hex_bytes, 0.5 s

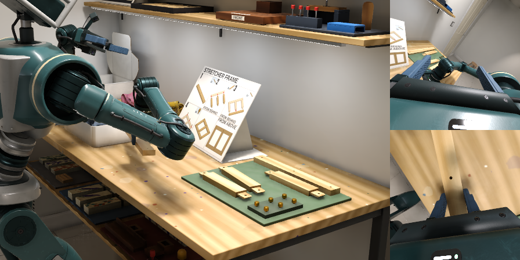R -175 552 1786, -13 94 32, 96 4 27, 40. L -259 244 1810, 83 11 -54, -48 -36 -80, 110. Base. Camera 1445, 0 28 96, 100 -1 0

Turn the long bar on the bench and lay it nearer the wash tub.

8D481F7906A0811C1CCDD800800800800800800000800800800
